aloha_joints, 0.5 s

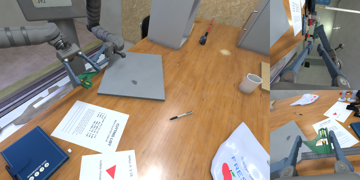R joints 73 21 -106 124 162 85 64, 483 89 159, 70 46 -54, 55 -84 0, 107. L joints -32 -7 18 128 -110 75 -18, 366 135 143, 70 -71 1, -5 -4 100, 18. Camera 1017 92 600, -63 28 -73, 36 93 5
[-0.550, -0.125, 0.309, 2.230, -1.921, 1.315, -0.323, 0.15, 1.278, 0.375, -1.842, 2.166, 2.827, 1.481, 1.110, 0.86]

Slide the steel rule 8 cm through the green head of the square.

[-0.499, -0.146, 0.238, 2.207, -1.998, 1.260, -0.329, 0.15, 1.281, 0.374, -1.843, 2.168, 2.829, 1.485, 1.106, 0.79]
